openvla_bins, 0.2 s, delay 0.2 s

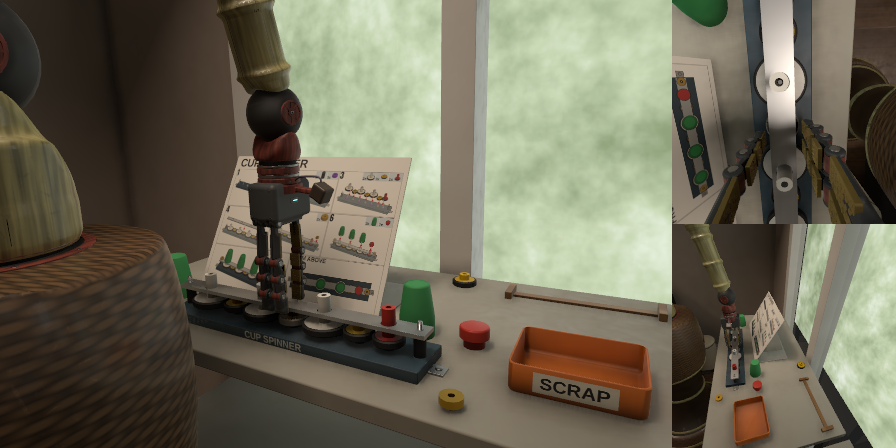R -78 109 768, 4 98 21, -53 20 -82, 46. Camera 338, -4 -98 -21

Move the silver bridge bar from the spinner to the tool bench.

128 128 129 128 128 128 43
